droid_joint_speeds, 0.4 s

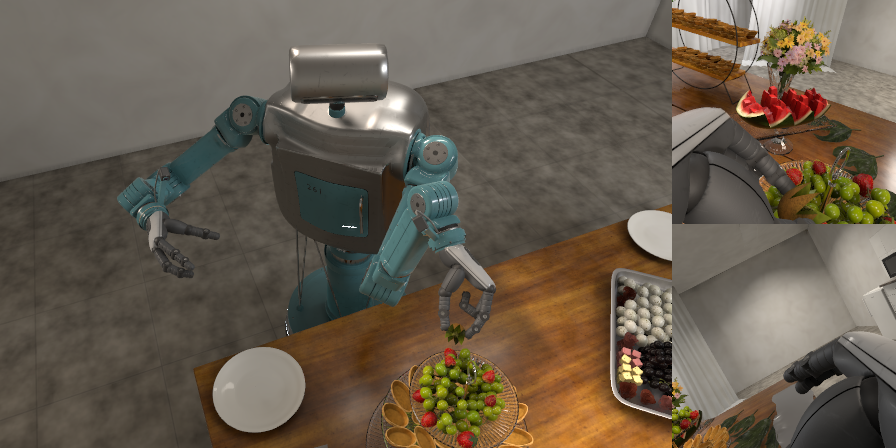R joints 48 42 -15 114 -85 46 -136, 537 -119 300, -10 97 -23, 96 15 22, 96, tips 15 -12 123, 21 106 124, 4 106 125. L joints 69 -6 15 128 -47 -113 50, 540 393 328, 76 -1 -65, 0 -100 2, 13, tips 15 -27 124, 15 -65 125, 7 -44 64. Torso joints 187. Camera 1093 399 1077, -66 -27 -70, -38 92 0

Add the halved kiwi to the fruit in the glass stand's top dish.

[0.00, 0.00, 0.00, 0.00, 0.00, 0.00, 0.00, 0.00, 0.000, 0.000, 0.000, 0.000, 0.000, 0.000, 0.000, 0.000, 0.000, -0.13, 0.16, -0.22, -0.08, -0.11, -0.04, 0.58, 1.00, 0.000, 0.000, 0.000, 0.000, 0.000, 0.000, 0.000, 0.000, 0.000, 0.001]
